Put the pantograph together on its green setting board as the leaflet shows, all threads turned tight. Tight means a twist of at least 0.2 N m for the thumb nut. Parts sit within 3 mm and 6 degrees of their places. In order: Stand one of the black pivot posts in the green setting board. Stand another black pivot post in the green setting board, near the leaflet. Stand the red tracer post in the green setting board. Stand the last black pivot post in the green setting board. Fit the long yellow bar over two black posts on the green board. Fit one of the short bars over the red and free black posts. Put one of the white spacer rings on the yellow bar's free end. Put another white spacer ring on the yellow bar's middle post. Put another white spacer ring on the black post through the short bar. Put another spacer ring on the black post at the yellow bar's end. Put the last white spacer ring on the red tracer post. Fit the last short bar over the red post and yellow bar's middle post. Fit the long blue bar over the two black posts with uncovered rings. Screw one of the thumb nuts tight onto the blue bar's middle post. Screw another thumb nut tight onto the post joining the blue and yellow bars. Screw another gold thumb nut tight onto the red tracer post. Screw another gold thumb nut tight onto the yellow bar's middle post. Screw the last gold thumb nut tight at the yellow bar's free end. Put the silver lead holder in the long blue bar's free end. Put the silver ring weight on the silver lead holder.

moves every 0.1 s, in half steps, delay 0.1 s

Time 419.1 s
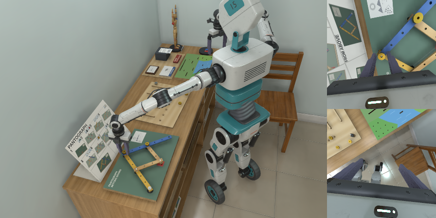C541 R577757693500600500585500553128e650702703 L412824521500600500595500468038e479722522

L500476500
L504466505500498500500
L510460513500496500500
L525468533500492500500
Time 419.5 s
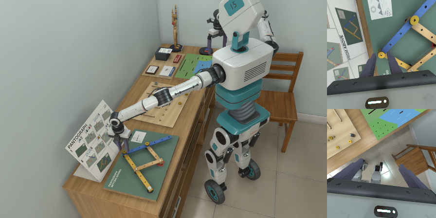C541 R576757693500600500585500553128e650702703 L413818522500600500595500469038e480719520

L539482553500488500500
L557492574500484500500e520466481
L568498591502478499500e521470483
L577500600501476497500
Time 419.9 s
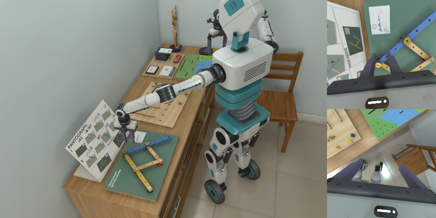C541 R576757693500600500585500553128e650702703 L423814535499600500598500479038e485710516

L580500603499476498500
L578502604500474500500
L578500604502474499500
L581500605501476497500
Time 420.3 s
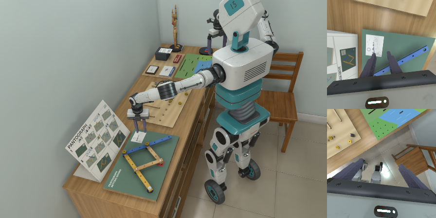C541 R577757693500600500585500553128e650702703 L440814558499600499600501498038e487705515

L581502605501476497500
L578502604502474499500
L578500604502474499500
L580500603501474497500
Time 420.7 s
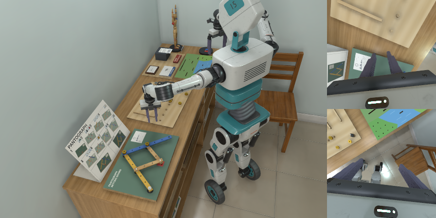C541 R577757693500600500585500553128e650702703 L458814581499600500599501516038e483709519

L580500603501474497500
L578500604500474500500
L578502604500474500500
L577500606500476500500e475604595
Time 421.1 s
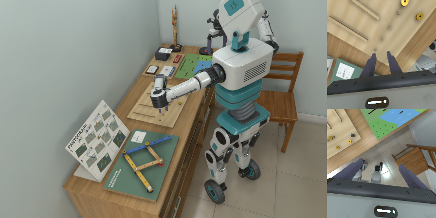C541 R577757693500600500585500553128e650702703 L476814604500600500594500535038e475728529

L578500604500476500500
L578500604502476499500
L576502598502476499500
L564502586500480500500
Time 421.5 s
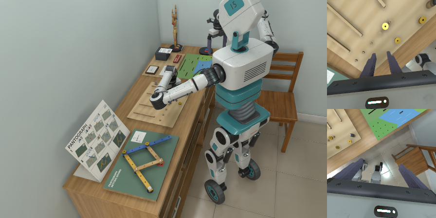C541 R577757693500600500585500553128e650702703 L493814627500600500585500552038e472750552

L552506567500484500500
L536510544502490499500
L519514525502494499500
L506514510
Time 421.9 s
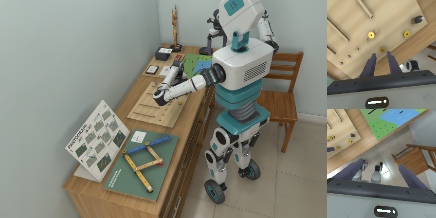C541 R577757693500600500585500553128e650702703 L503816640500600500579500561038e475759571

L503512503
hold
hold
hold
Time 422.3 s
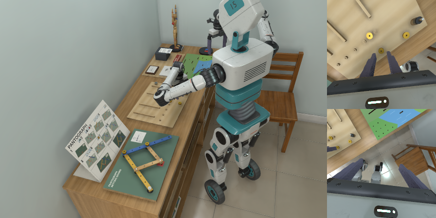C541 R577757693500600500585500553128e650702703 L504818641500600500579500561038e476761572

Re501492502 L497514499e504494494
L497532499e508498492
L499546498
L501552497
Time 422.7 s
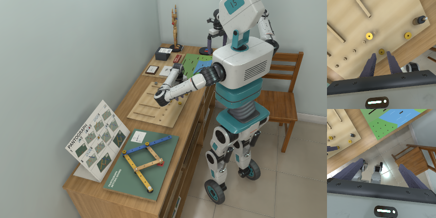C541 R577757693500600500585500553128e650701703 L503823641500600500579500561038e477760571

L500546500
L500534500501500502500
L500522500
L500512500
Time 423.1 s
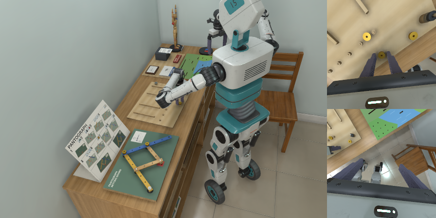C541 R577757693500600500585500553128e650701703 L503832640500600500579500561038e478763570

hold
hold
L500500500500500500481
hold
hold
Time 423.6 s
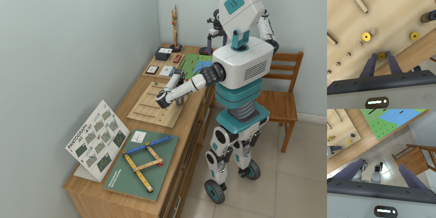C541 R577757693500600500585500553128e650701703 L503833640500600500579500561038e479764570

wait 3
L500500500500500500492
hold
hold
L500488500
L499474498500498500500
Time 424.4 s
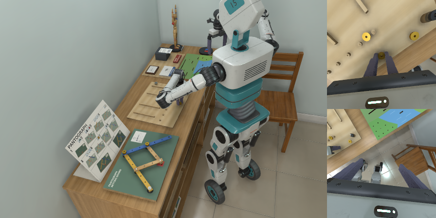C541 R576757693500600500585500553128e650701703 L503832640500600500579500561025e479764570

L495458489500492500500
L492444475500482500500
L487438447499466498500
L478440422499448498500
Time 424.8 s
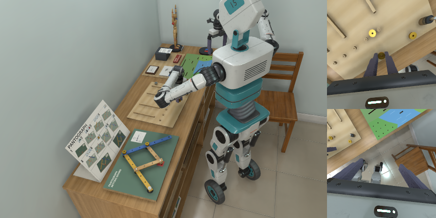C541 R577757693500600500585500553128e650701703 L501820634500600501569500573025e475759564

L473456399499430498500
L468474381497420499500
L465488374497416499500
L465496376497414499500
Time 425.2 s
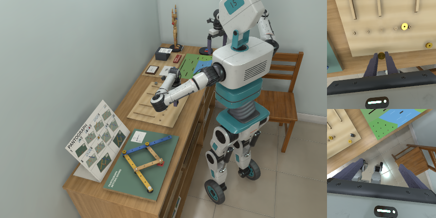C541 R576757693500600500585500553128e650701703 L495814613500600501525499597025e473748544

L466500378498416501500
L467500379500416500500e543322432
L466498378499416498500
L463496375500414500500
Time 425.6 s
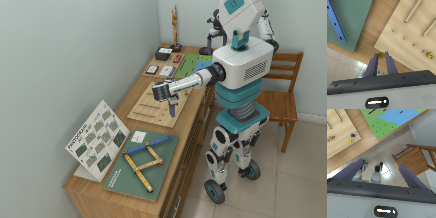C541 R577757693500600500585500553128e650701703 L488814586500600500461500592025e479712523

L464498372500414500500
L465500374500414500500
L463500375498414501500
L463498375497414499500
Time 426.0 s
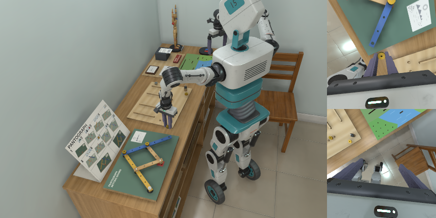C541 R577757693500600500585500553128e650701703 L480814558500600501412500548025e494686517

L465498374497414499500
L465500374498416501500e540494472
L465500376498416501500e538506467
L467500379500418500500e530514468
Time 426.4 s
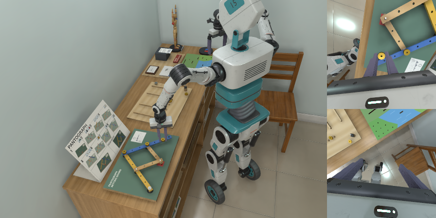C541 R577757693500600500585500553128e650701703 L471813526500600500403500475025e506681510

L471502395498430501500e518516475
L475504415498442501500
L485510443497462499500
L491514469497480499500
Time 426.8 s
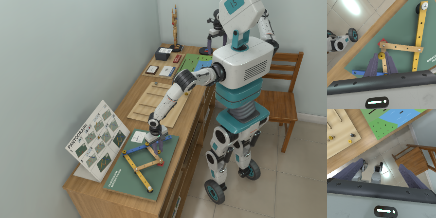C541 R577757693500600500585500553128e650701703 L466815507500600500423500436025e509685505

L495514489498490501500
L498512496
L500506500
hold
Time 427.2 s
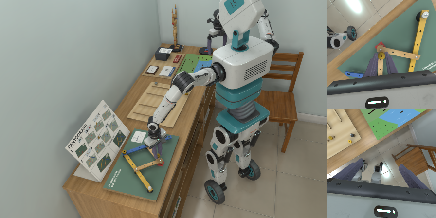C541 R577757693500600500585500553128e650701703 L465817506500600499427499432025e507687506

hold
L500500500
hold
L503502497
L507504495502500499500
L506506493
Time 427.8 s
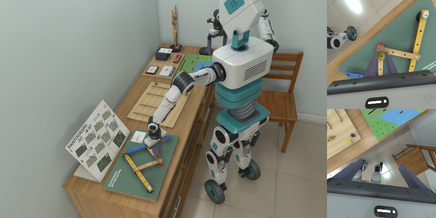C541 R576757693500600500585500553128e650701703 L466817505500600499426499432025e507687506

L506506493
L506506493
L507506495
L505506496
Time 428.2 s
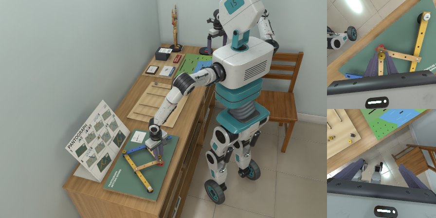C541 R576757693500600500585500553128e650701703 L467819504500600500426500432025e508688504

L503506497
L501508497
L502508499
L500508500
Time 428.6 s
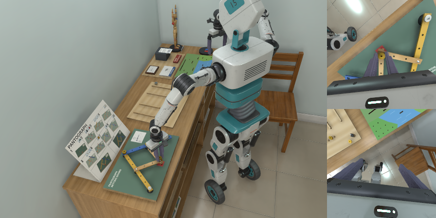C541 R577757693500600500585500553128e650701703 L468820503500600500426500432025e507689504

L500508500
L500508500
hold
hold
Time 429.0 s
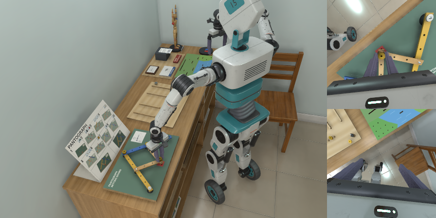C541 R577757693500600500585500553128e650701703 L468822503500600500426500432025e506690504

hold
L500502500500550500500e515512485
L500502500500600500500
L500502500500616500500
L502502499500618500500e529524475
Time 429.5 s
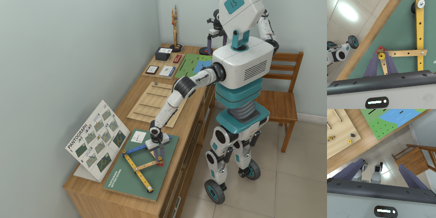C541 R577757693500600500585500553128e650701703 L468822503500600500403500474025e510693501

L502502499500618500500
L502502499500618500500
L500502500500618500500e523524482
L500502500499618498500
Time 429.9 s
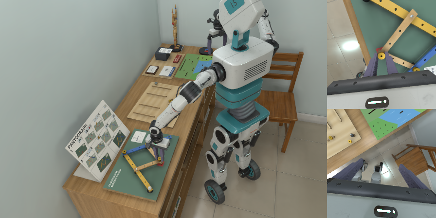C541 R577757693500600500585500553128e650701703 L468822503500600500414500550025e514696497

L500502500500618500500
L501502497500616500500e520524485
L501502497500616500500
L499502498500618500500
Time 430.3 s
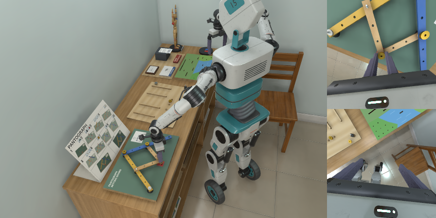C541 R577757693500600500585500553128e650701703 L468822503500600499497501600025e520701493

L499502498500618500500e514514492
L499502498500616500500
L499502498500616500500e514516492
L499504498500618500500
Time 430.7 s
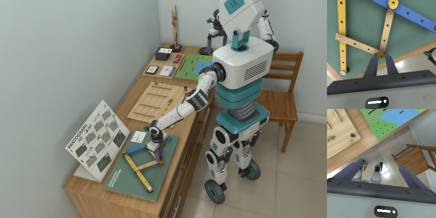C541 R577757693500600500585500553128e650701703 L468822503500600500568500573025e522704492

L499504498500618500500e508514494
L499502498498616501500
L500504500498616501500e507516495
L500504500500618500500
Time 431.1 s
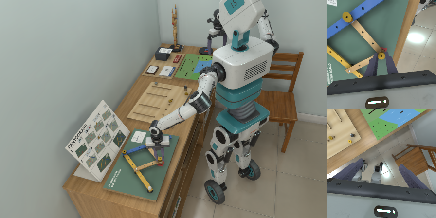C541 R577757693500600500585500553128e650701703 L468822503499600500600501492025e524706491

L500502500500618500500
L500504500500612500510e503514497
L500504500500592500508
L500504500500558500500
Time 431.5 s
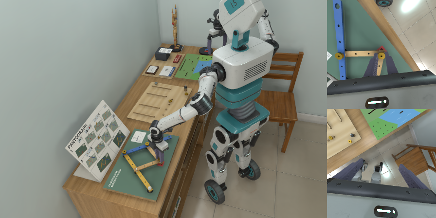C541 R577757693500600500585500553128e650701703 L468822503499600500557501418025e526709490

L498502501500486500500e484480509
L498500501500418500500
L500498500500388500500
L500498500500382500500
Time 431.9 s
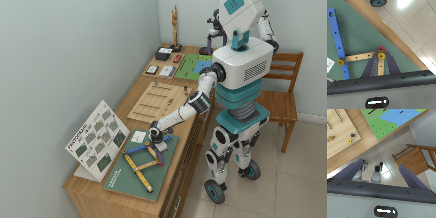C541 R577757693500600500585500553128e650702703 L468823503499600500561501421033e524706491

L500500500500382500500e488484507
L500500500500382500500
L500500500500384500500e488488507
L499500498500384500500
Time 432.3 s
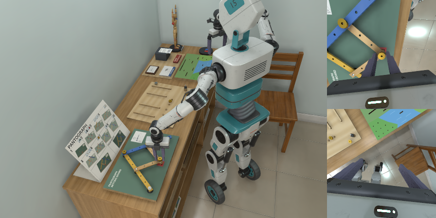C541 R576757693500600500585500553128e650701703 L468822503500600500599500510033e520701494

L500500500500382500500
L500500500500382500500e483484511
L500500500500384500500
L500500500500384500500
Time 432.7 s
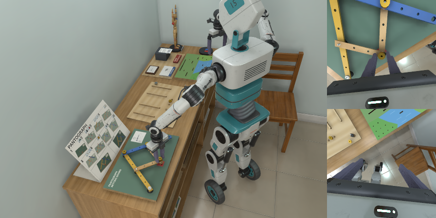C541 R576757693500600500585500553128e650701703 L468822503500600500554500584033e516698496

L500500500500384500500e480482515
L500500500498384501500
L500500500498382501500
L500500500500382500500e476482521
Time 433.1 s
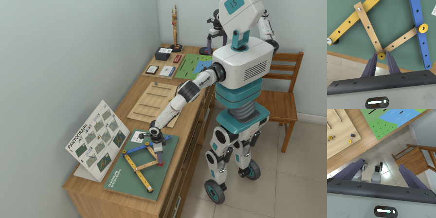C541 R577757693500600500585500553128e650701703 L468822503501600499479501598033e512694499

L500500500500384500500
L500500500500384500500e477484523
L500500500500384500500
L500500500500384500500
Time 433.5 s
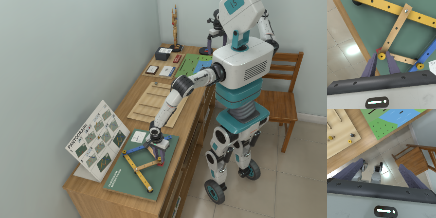C541 R577757693500600500585500553128e650701703 L468822503501600500410501544033e506691504

L500500500500384500500e472486527
L500500500500388500486
L500502500500408500500
L500500500500436500500e488496514
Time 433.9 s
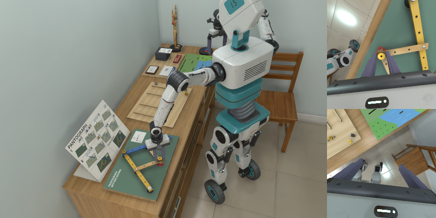C541 R577757693500600500585500553128e650701703 L468823503500600501413501450033e499687512

L498500501500466500500
L500500500
hold
L500500500500502500492
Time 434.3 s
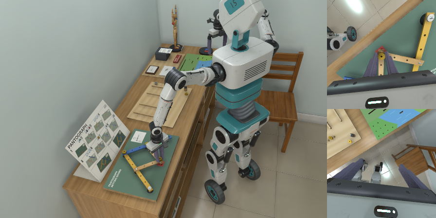C541 R577757693500600500585500553128e650701703 L468823503500600501427500432025e498687513

hold
hold
L500500500500550500500
L500500500500600500500e524508475
L500500500500616500500
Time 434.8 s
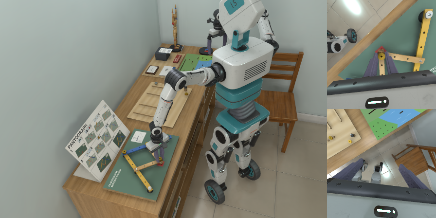C541 R576757693500600500585500553128e650701703 L468823503500600500417500445025e499687512

L500500500500616500500
L500500500500616500500e533514469
L500500500500616500500
L500500500500616500500
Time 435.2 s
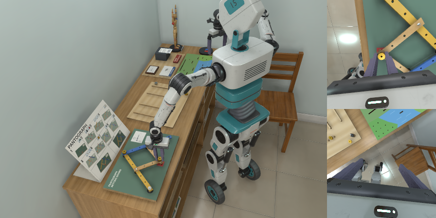C541 R576757693500600500585500553128e650701703 L468823503501600500405501531025e505690505

L500500500500616500500
L500500500502616499500e531524472
L502500499502616499500
L502500499501616502500
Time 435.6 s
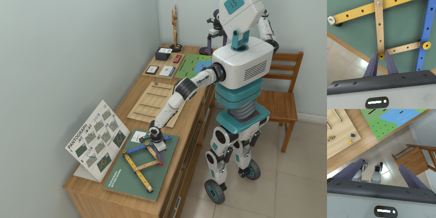C541 R576757693500600500585500553128e650701703 L468823503501600500475501597025e512695499

L500500500500616500500e525520481
L499500498500616500500
L499500498500616500500
L499500498500616500500e519518488
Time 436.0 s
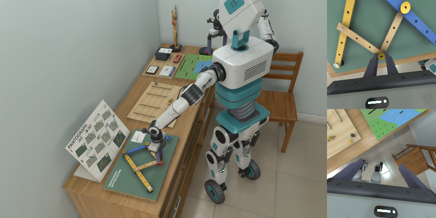C541 R577757693500600500585500553128e650701703 L468823503500600500551500586025e516699496

L499500498500618500500
L499500498500618500500
L499500498500616500500e515518489
L500500500501616502500
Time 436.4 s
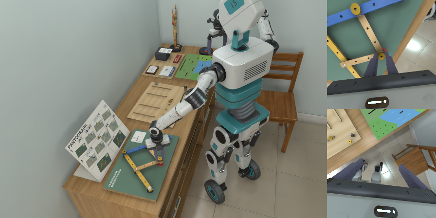C541 R577757693500600500585500553128e650701703 L468823503500600500599500514025e520702493

L500500500501618502500
L498500501498618501500e508516494
L498500501498612501510
L498500501500592500508
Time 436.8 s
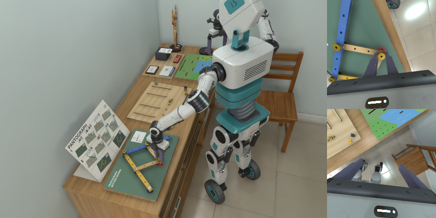C541 R577757693500600500585500553128e650701703 L468823503500600500573500431025e523706491

L498500501500558500500
L498500501500486500500e502500499
L500500500500418500500
L500500500500388500500
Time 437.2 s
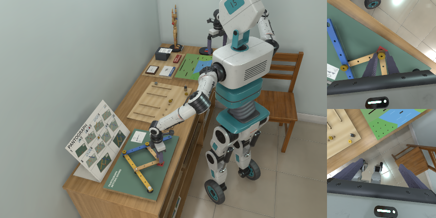C541 R577757693500600500585500553128e650701703 L468823503500600500544500410033e524707491

L500500500500382500500e492488506
L500500500500382500500
L500500500500382500500e492486506
L500500500500382500500
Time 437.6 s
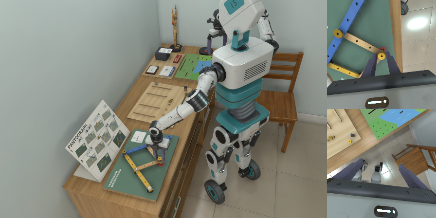C541 R577757693500600500585500553128e650701703 L468823503500600500597500477033e521704492

L500500500500384500500e487482510
L500500500498384501500
L500500500498384501500e487484510
L500500500500384500500
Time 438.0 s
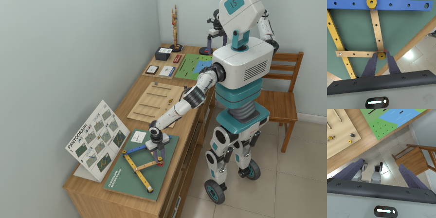C541 R577757693500600500585500553128e650701703 L468823503500600499571501570033e517699495

L502500499500382500500
L500500500500382500500
L500500500500384500500e480484515
L500500500500384500500
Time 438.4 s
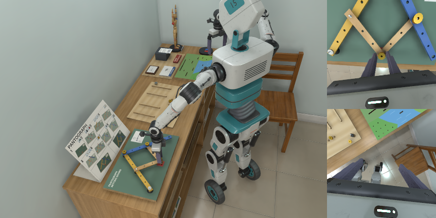C541 R576757693500600500585500553128e650701703 L468823503501600500501500600033e513696498

L500500500498384501500
L500500500498384501500e476484521
L500500500500384500500
L500500500500382500500
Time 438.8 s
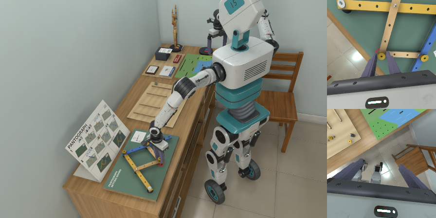C541 R576757693500600500585500553128e650701703 L468823503501600500422501563033e508692502

L500500500500382500500
L500500500500384500500
L500500500500388500486e477490523
L500500500500410500500
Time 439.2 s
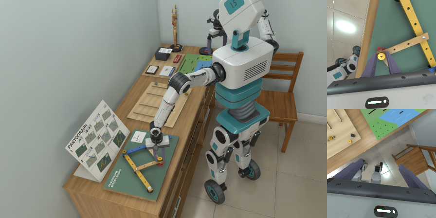C541 R576757693500600500585500553128e650701703 L468823503500600500405501468033e500688510

L500500500500436500500
L500500500500466500500
L500500500500490500500
hold
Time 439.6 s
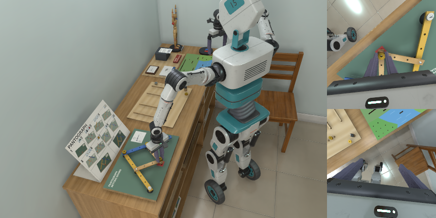C541 R576757693500600500585500553128e650701703 L468823503500600501426500433024e499687512

L500500500500500500494
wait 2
L500500500500552500500
L500500500500602500500e524510475
L500500500500614500500
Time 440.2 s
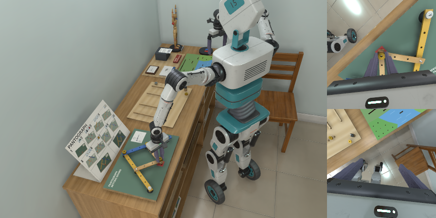C541 R576757693500600500585500553128e650701703 L468823503500600500417500445023e499688511

L500500500500614500500
L500500500500616500500e533516469
L500500500500618500500
L500500500503616501500
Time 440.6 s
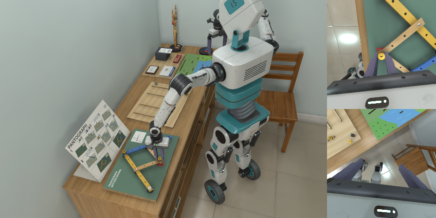C541 R576757693500600500585500553128e650701703 L468823503501600499409501541023e507692503

L500500500502616499500
L500500500500616500500e529522475
L500500500500616500500
L500500500501616502500
